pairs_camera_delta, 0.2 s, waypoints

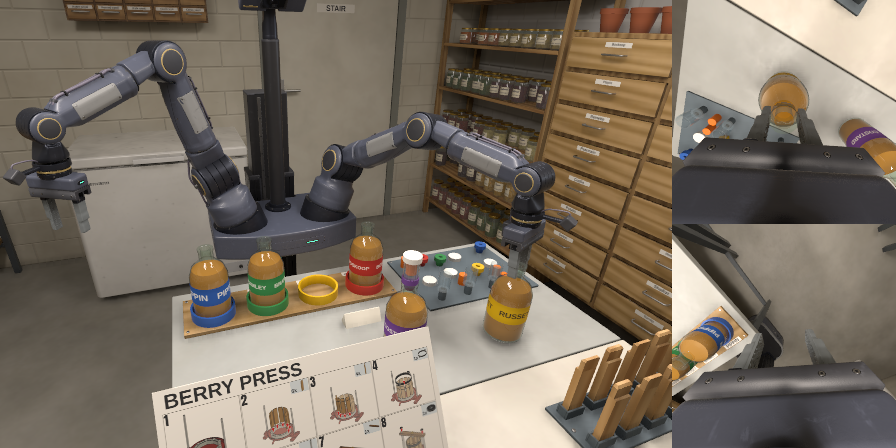R -600 2 928, -2 90 44, -99 -9 14, 60. L 432 108 976, 2 92 40, -75 28 -60, 37. Base. Camera 1447, 2 -90 -43

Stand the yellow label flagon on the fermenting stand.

R: position x=-1 y=-1 z=+1 rotation rx=-0.1 ry=+0.0 rz=+0.0 | L: position x=-14 y=-39 z=-16 rotation rx=-0.4 ry=+1.8 rz=+0.8 grip=-37 | base forward=+0 left=+0 turn_left=+0.0
